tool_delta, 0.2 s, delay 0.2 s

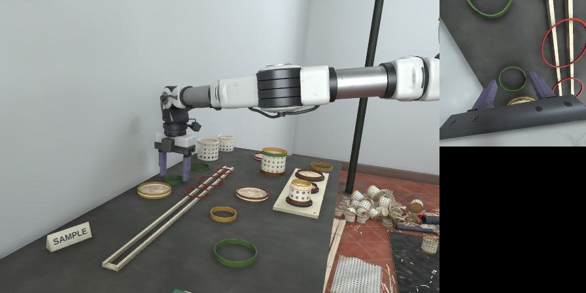R -116 335 944, 0 100 0, 89 0 -45, 69. Base. Camera 357, 1 25 97, 100 -5 0

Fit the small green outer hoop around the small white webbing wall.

R500500506500500500482 B500500500
